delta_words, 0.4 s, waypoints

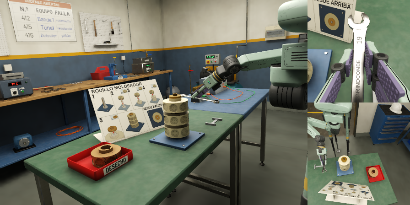R 213 232 1134, -63 63 46, 59 0 81, 20. Base. Camera 1213, -2 22 98, 100 8 0

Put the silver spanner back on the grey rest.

R right 22 down 34 away 45 cw 27 close 20 B500500500
